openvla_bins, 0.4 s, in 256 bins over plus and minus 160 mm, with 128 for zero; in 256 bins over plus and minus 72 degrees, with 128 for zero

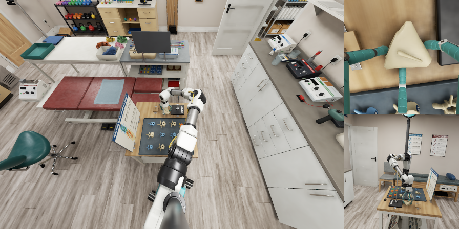R -83 -27 1283, -4 49 87, 74 60 -30, 60, tips 0 -34 200, 46 26 200, -18 13 202. Base. Head -68 59. Camera 1904, 0 -51 -86

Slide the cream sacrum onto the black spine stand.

128 124 122 128 128 128 66 128 128 128 128 128 128 128 128 128 128 128 128 128 128
